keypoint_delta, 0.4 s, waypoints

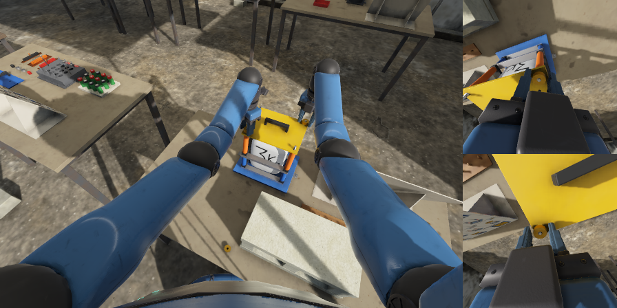R 304 613 607, -1 100 -1, -79 0 62, 36. L 60 614 564, 2 100 0, -57 1 82, 36. Base. Head 0 54. Camera 910, 0 81 58, 100 0 0

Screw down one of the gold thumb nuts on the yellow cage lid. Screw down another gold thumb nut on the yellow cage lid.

R500499500472501523529501479 L500500500521500471480500529 B500500500 E498499
